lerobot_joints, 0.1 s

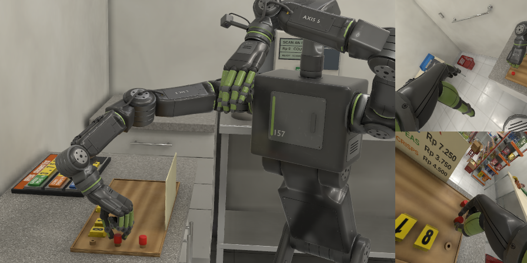R joints 88 34 -110 46 138 -88 -115, 530 -274 38, -1 -1 -100, -48 88 0, 7, tips 15 31 124, 16 63 125, 7 43 74, -10 40 66, -22 39 59. L joints 128 16 -83 95 92 -97 79, 427 -8 402, 0 0 -100, -100 0 0, 96, tips 15 12 123, 21 -106 124, 4 -106 125, -13 -107 122, -28 -104 102. Torso joints 443. Base. Camera 1494 594 671, -80 -53 -27, -56 83 3
{"right_j1.pos": 87.8, "right_j2.pos": 34.4, "right_j3.pos": -110.3, "right_j4.pos": 45.6, "right_j5.pos": 138.4, "right_j6.pos": -88.4, "right_j7.pos": -114.8, "right_grip.pos": 8, "right_thumb_x.pos": 15.2, "right_thumb_y.pos": 31.0, "right_thumb_z.pos": 124.4, "right_index_x.pos": 15.5, "right_index_y.pos": 63.5, "right_index_z.pos": 125.4, "right_middle_x.pos": 6.6, "right_middle_y.pos": 43.3, "right_middle_z.pos": 73.8, "right_ring_x.pos": -10.0, "right_ring_y.pos": 40.0, "right_ring_z.pos": 65.7, "right_little_x.pos": -21.7, "right_little_y.pos": 39.4, "right_little_z.pos": 59.3, "left_j1.pos": 127.9, "left_j2.pos": 16.3, "left_j3.pos": -82.7, "left_j4.pos": 95.4, "left_j5.pos": 91.5, "left_j6.pos": -97.5, "left_j7.pos": 79.3, "left_grip.pos": 100, "left_thumb_x.pos": 15.1, "left_thumb_y.pos": 12.0, "left_thumb_z.pos": 123.1, "left_index_x.pos": 21.1, "left_index_y.pos": -105.7, "left_index_z.pos": 124.2, "left_middle_x.pos": 4.0, "left_middle_y.pos": -106.2, "left_middle_z.pos": 125.3, "left_ring_x.pos": -12.5, "left_ring_y.pos": -106.9, "left_ring_z.pos": 121.5, "left_little_x.pos": -28.1, "left_little_y.pos": -104.4, "left_little_z.pos": 102.2, "t1.pos": 443.0, "forward.pos": 0.0, "left.pos": 0.0, "turn_left.pos": 0.0}

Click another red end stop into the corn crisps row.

{"right_j1.pos": 88.5, "right_j2.pos": 34.7, "right_j3.pos": -110.1, "right_j4.pos": 46.2, "right_j5.pos": 138.2, "right_j6.pos": -88.8, "right_j7.pos": -114.3, "right_grip.pos": 0, "right_thumb_x.pos": 15.2, "right_thumb_y.pos": 35.0, "right_thumb_z.pos": 124.4, "right_index_x.pos": 15.5, "right_index_y.pos": 58.5, "right_index_z.pos": 125.4, "right_middle_x.pos": 6.6, "right_middle_y.pos": 43.7, "right_middle_z.pos": 73.7, "right_ring_x.pos": -10.1, "right_ring_y.pos": 40.7, "right_ring_z.pos": 65.1, "right_little_x.pos": -21.4, "right_little_y.pos": 39.3, "right_little_z.pos": 59.1, "left_j1.pos": 127.9, "left_j2.pos": 16.3, "left_j3.pos": -82.7, "left_j4.pos": 95.4, "left_j5.pos": 91.5, "left_j6.pos": -97.5, "left_j7.pos": 79.3, "left_grip.pos": 100, "left_thumb_x.pos": 15.1, "left_thumb_y.pos": 12.0, "left_thumb_z.pos": 123.1, "left_index_x.pos": 21.1, "left_index_y.pos": -105.7, "left_index_z.pos": 124.2, "left_middle_x.pos": 4.0, "left_middle_y.pos": -106.2, "left_middle_z.pos": 125.3, "left_ring_x.pos": -12.5, "left_ring_y.pos": -106.9, "left_ring_z.pos": 121.5, "left_little_x.pos": -28.1, "left_little_y.pos": -104.4, "left_little_z.pos": 102.2, "t1.pos": 443.0, "forward.pos": 0.0, "left.pos": 0.1, "turn_left.pos": 0.0}
